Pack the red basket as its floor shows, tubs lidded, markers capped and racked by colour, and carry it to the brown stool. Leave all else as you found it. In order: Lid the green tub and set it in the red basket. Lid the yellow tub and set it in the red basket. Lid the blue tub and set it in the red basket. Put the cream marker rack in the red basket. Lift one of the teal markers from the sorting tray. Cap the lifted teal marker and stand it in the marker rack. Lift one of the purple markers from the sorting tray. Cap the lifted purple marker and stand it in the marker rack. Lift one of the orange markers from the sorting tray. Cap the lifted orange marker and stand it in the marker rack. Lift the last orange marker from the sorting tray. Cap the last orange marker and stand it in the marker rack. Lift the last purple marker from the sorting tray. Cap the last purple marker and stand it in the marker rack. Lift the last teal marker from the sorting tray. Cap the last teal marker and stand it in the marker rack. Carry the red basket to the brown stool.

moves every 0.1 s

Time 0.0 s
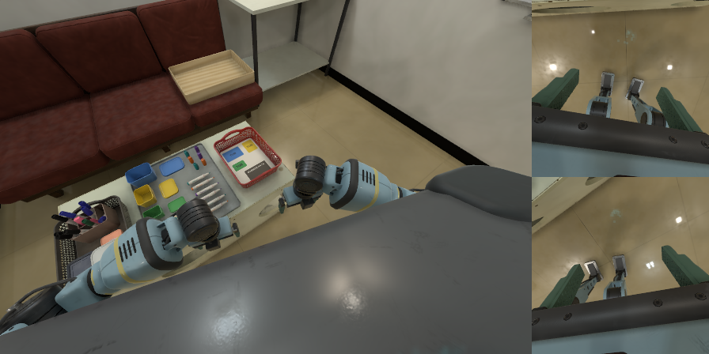C560 R529650309500600500595500530110e601600282 L464651279501600500595499530110e401601234 E482559

hold
R497501504500493500500 L492501502500506500500
R491503510500483500500 L478503506500515500500
R488505514500476500500 L467505509500523500500
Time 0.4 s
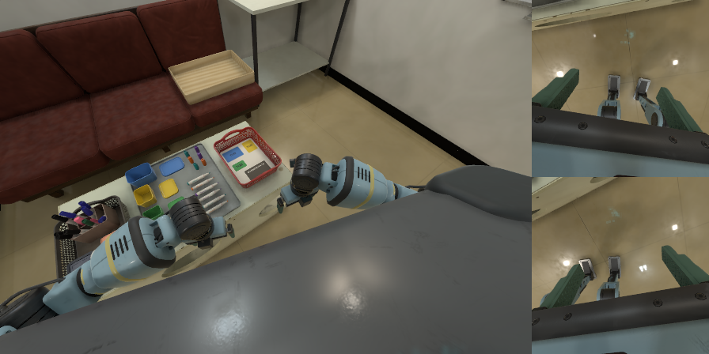C560 R527651311500600500591500541110e599600284 L459652280500600500598500520110e397599233 E482559

R487505514500474500460 L462506511500527500500
R487505514500474500460 L461506511500527500500
R487505514500474500472 L461506511500527500500
R488505514500474500500 L461506510500528500500
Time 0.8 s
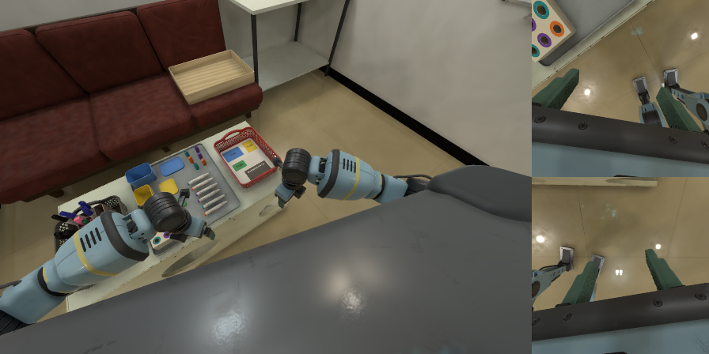C560 R521653318500600500564500577068e594598290 L440655286501600500596499473110e388591231 E482559

R487505514500474500500 L461506510500528500500
R488505515500474500500 L461506511500528500500
R487505515500475500500 L461506511500528501500
R487505514500475500500 L461506511500529501500e489484500
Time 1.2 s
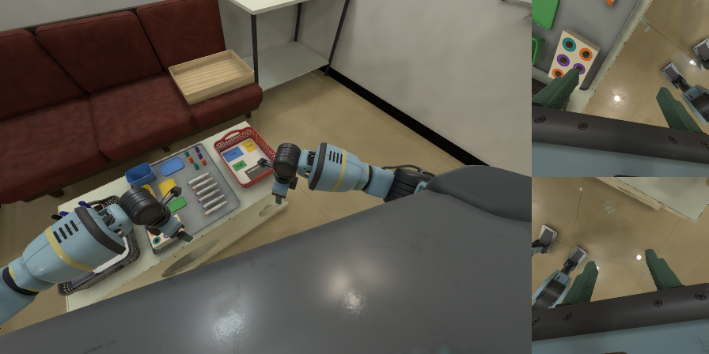C560 R516655324500600500534500594068e587596296 L425658290500600500580500440110e381584229 E482559

R487504514500474500500 L460506511500529500500
R488505514500474500500 L461505511500527500500
R488505514500474500500 L463505510500527500500
R488505515500474500500 L468505508500524500500
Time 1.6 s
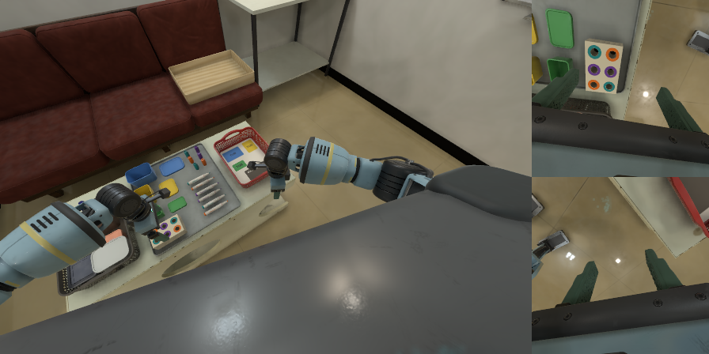C560 R510658331500600500490500599068e580593300 L407661296500600500544500410110e378579229 E482559

R487505515500474500500 L474504507500519501500
R491503510500481500500 L484502505500512501500
R496501504 L494501502
hold
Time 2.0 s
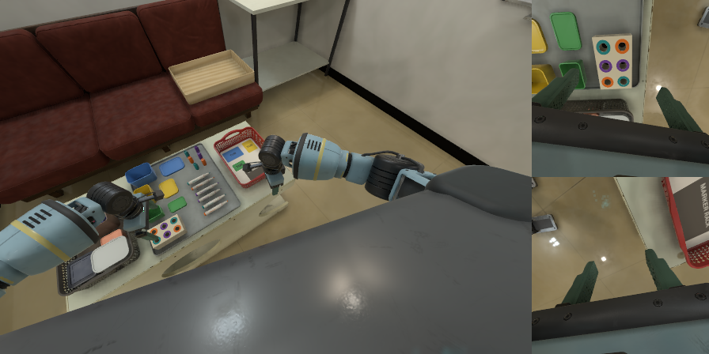C560 R507659335500600500468500595068e575591303 L401662297500600500530500405110e377577230 E482559

R500500500500500500500
hold
L500500500
B501501501
B502504503
B505509505
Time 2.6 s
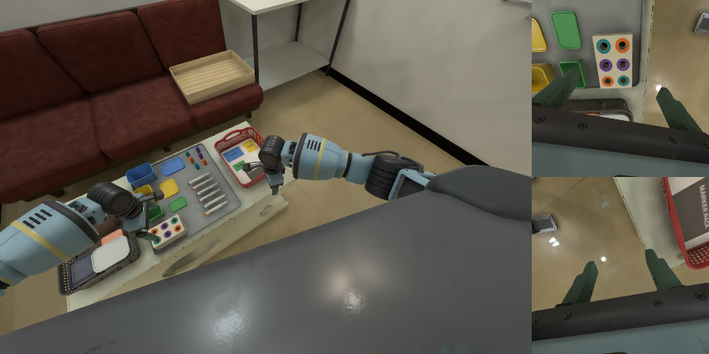C560 R506659335500600500468500595068e575591303 L401661297500600500531500405110e377578230 E482559

B507514507
B510518510
B512521513
B513525515
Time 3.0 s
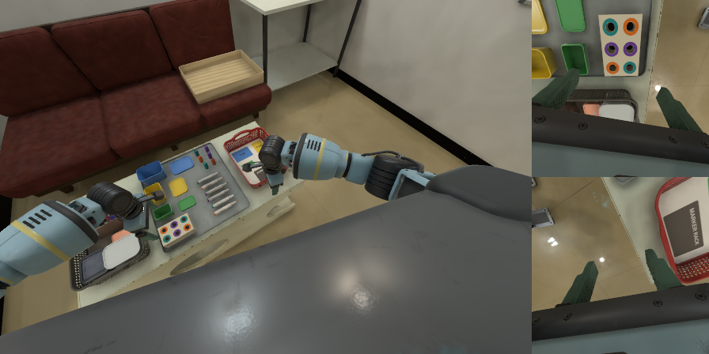C560 R506659335500600500468500595068e575591303 L401661297500600500531500405110e377578230 E482559

B515528516
B516531518
B518533519
B519535520
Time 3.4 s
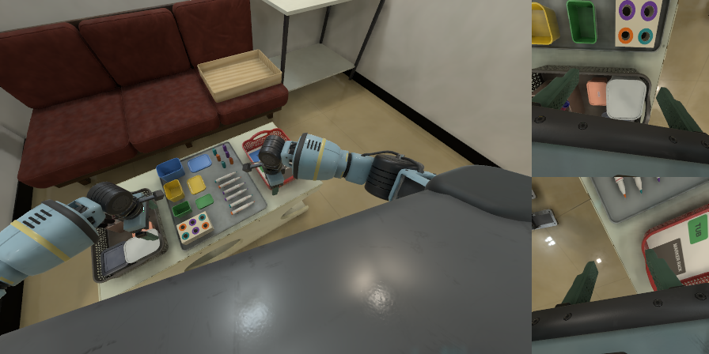C560 R506659335500600500468500595068e575591303 L401661297500600500531500405110e377578230 E482559

B519537521
B519538522
B520538522
B520537522
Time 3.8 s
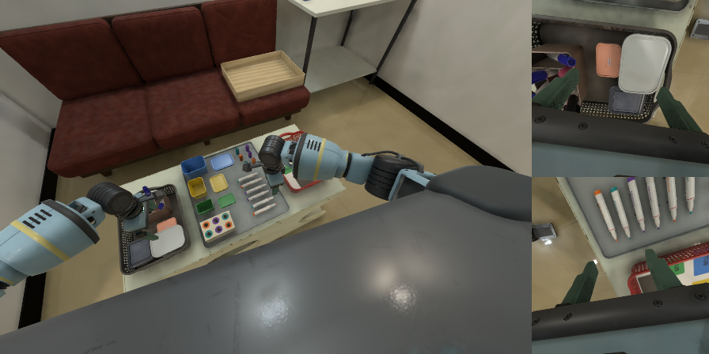C560 R507659335500600500468500595068e575591303 L401662297500600500531500405110e377578230 E482559

B519536521
B518534520
B517533519
B516531518
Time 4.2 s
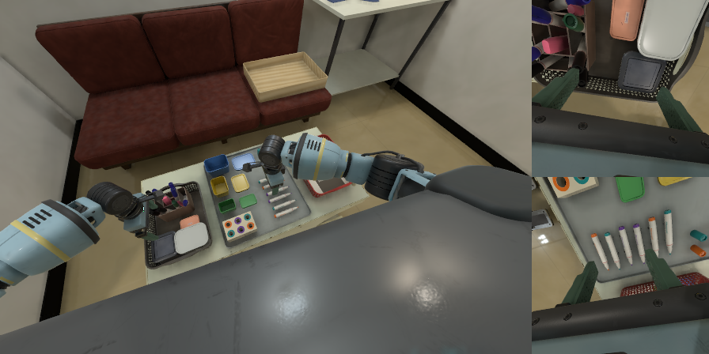C560 R507659335500600500468500595068e575591303 L401662297500600500531500405110e377578230 E482559

B515528516
B513524514
B511521512
B509517510
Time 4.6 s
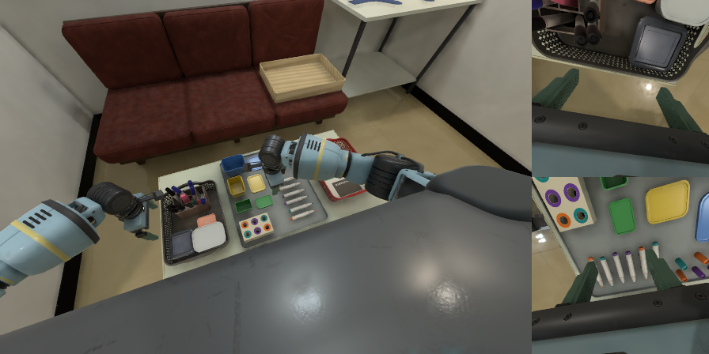C560 R507659335500600500468500595068e575591303 L401662297500600500531500405110e377577230 E482559

B507513508
B505509505
B503504503
hold
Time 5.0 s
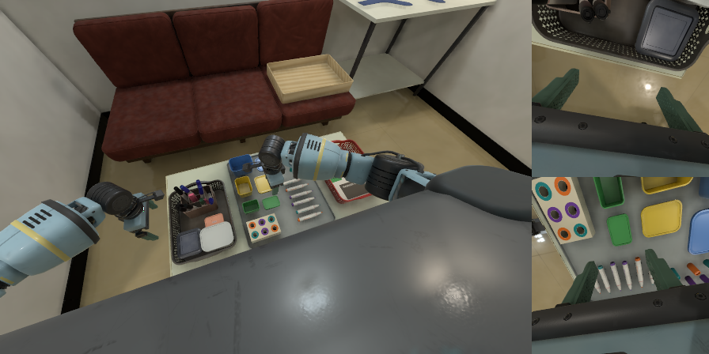C560 R507659335501600500468500595068e576591303 L401662297500600500531500405110e377578230 E482559

hold
hold
hold
hold
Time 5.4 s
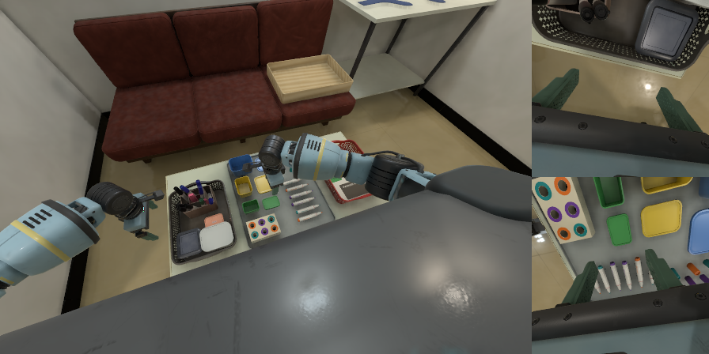C560 R507659335500600500468500595068e575591303 L401662297500600500531500405110e377578230 E482559

hold
R500499500 L500499500
Re501502501 Le499502500
hold
Re502505502 Le497504499
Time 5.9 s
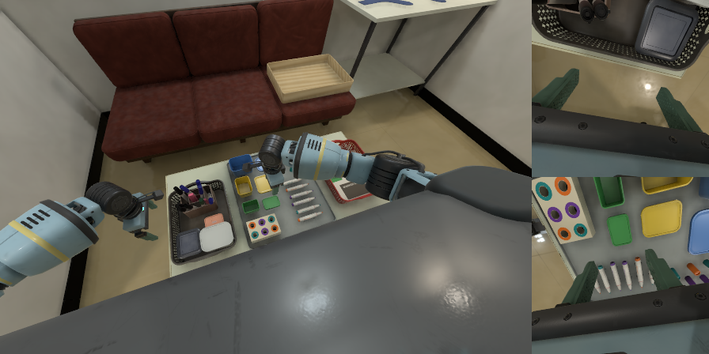C560 R507658334500600500468500595068e576591303 L401661297500600500531500405110e377577229 E482559

Re502506503 Le497504499
Re502507503 Le497505499
Re502506503 Le496505499
Re502508503 L500500500e496507499
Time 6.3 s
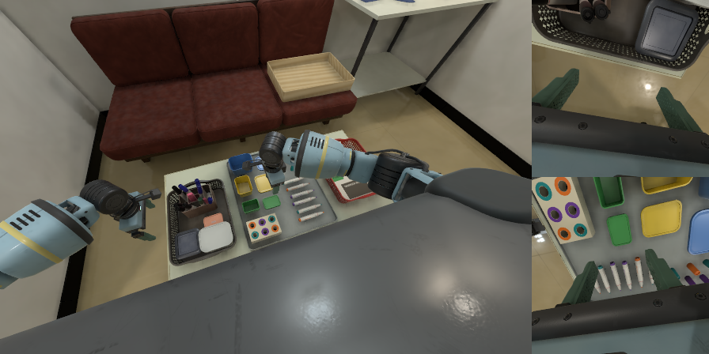C560 R507654333500600500468500595068e577590303 L401656296500600500531500405110e376575228 E482559

Re503509504 Le496507499
Re503510504 Le495508499
R500499501e502510504 Le495508499
Re502511504 L500499500e495509499
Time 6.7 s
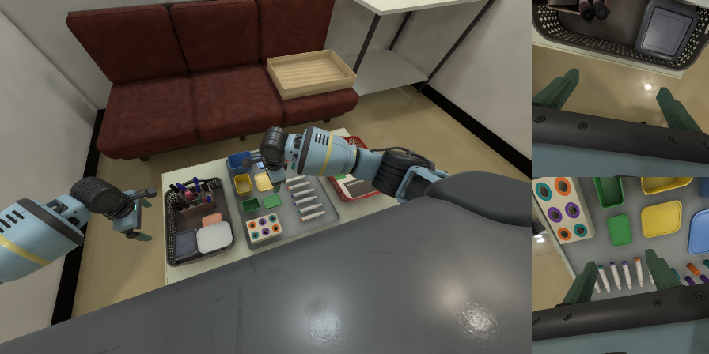C560 R507648332500600500468500595068e578588303 L402650294500600500531500405110e374573226 E482559

Re503512505 Le495510499
Re503513506 Le495511499
Re502513506 Le495511499
Re502514506 L500499501e495511500
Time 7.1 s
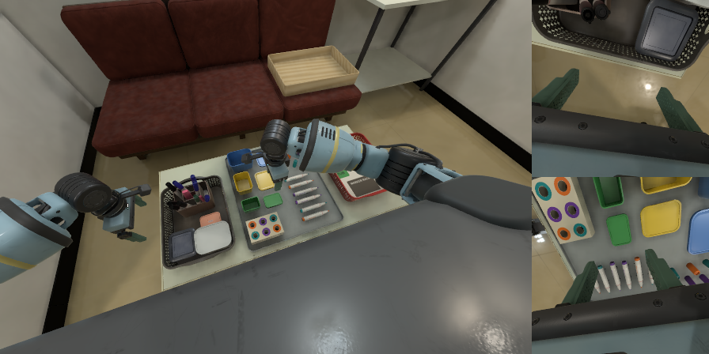C560 R508640330500600500468500595068e580586303 L402642292500600500530500405110e373569223 E482559

Re502514507 Le495512500
Re502515507 Le494513500
Re501516507 Le494513500
R501500500e501516507 Le494513500
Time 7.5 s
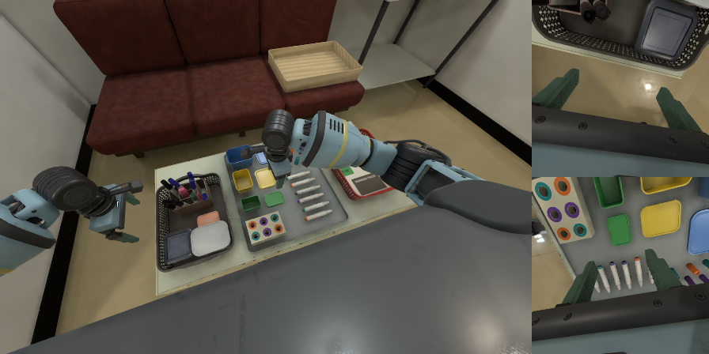C560 R509631328500600500468500595068e582584304 L403634290499600500530500405110e371567221 E482559

Re500515508 Le495514500
Re499515508 L501500500e495514501
Re499516508 Le495514501
Re498516508 Le495514501
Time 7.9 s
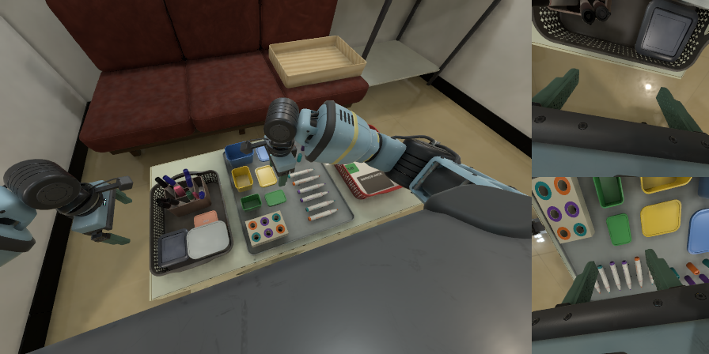C560 R510620324500600500468500595068e583580304 L404623287499600500530500405110e370562218 E482559

Re498516509 Le495514501
Re498516509 Le495514502
R500500501e497516509 Le495514502
Re497516509 Le495514503
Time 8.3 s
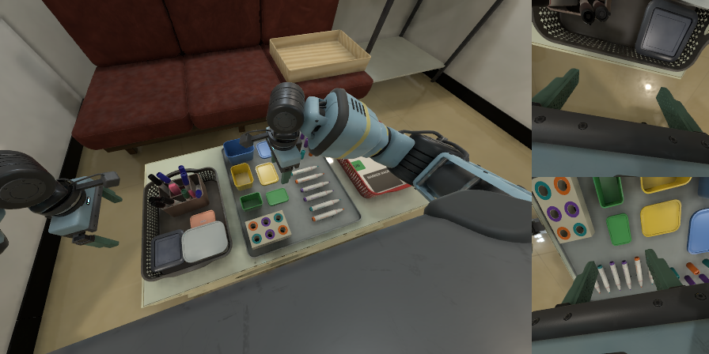C560 R511610321500600500468500595068e583577304 L405612283499600500530500405110e368558215 E482559

Re496516510 L501500500e495515503
Re496516511 Le496516504
Re496514512 L500500500500500499500e496516504
Re498509514 Le496516504
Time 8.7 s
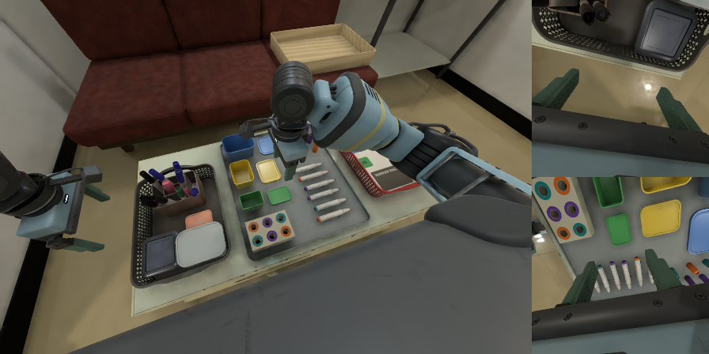C560 R512599317500600500468500595068e583573305 L407602280500600500530500405110e368554213 E482559

R500501500e500505515 L500500500e496516505
R501501500e500503515 Le496516506
Re499504514 Le497516507
R500500500e498504513 Le497516507
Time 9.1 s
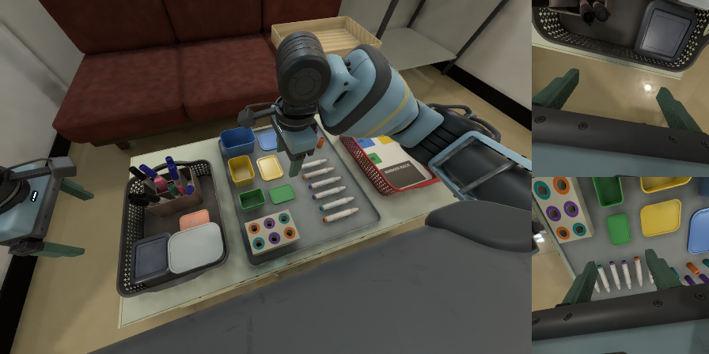C560 R513588313500600500468500595068e584564308 L408590276500600500530500405110e367550212 E482559

Re498504512 L501501500e497515507
R500501501e498503510 Le498513506
Re499502508 Le498511505
Re499501507 Le498509505
